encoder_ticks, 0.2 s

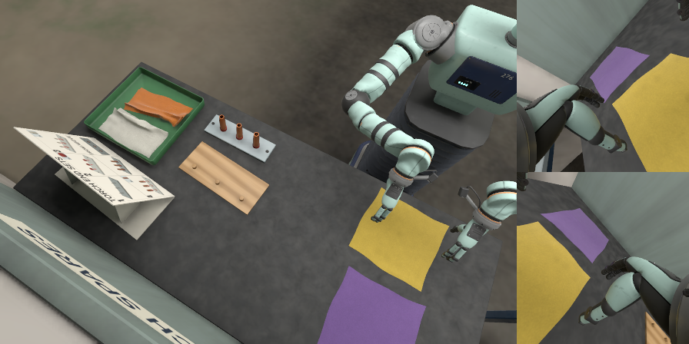R joints 61 32 -38 93 68 -111 88, 586 -113 141, 0 0 -100, 100 -4 0, 75, tips 13 -4 104, 18 83 105, 3 83 105. L joints 56 21 -25 91 60 -117 78, 590 102 142, 0 -1 -100, -100 0 0, 74, tips 13 4 104, 18 -83 105, 4 -83 105. Torso joints 278. Base. Camera 1041 -316 1028, -38 -19 -91, -49 87 2
2746,2414,1615,3106,2822,784,3051,75,13,-4,104,18,83,105,3,83,105,2686,2288,1763,3085,2726,720,2938,74,13,4,104,18,-83,105,4,-83,105,278,0,0,2048

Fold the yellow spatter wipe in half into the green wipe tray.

2736,2411,1608,3107,2806,795,3052,75,13,-4,104,18,83,105,3,83,105,2675,2290,1756,3084,2713,742,2926,74,13,4,104,18,-83,105,4,-82,105,278,0,0,2048
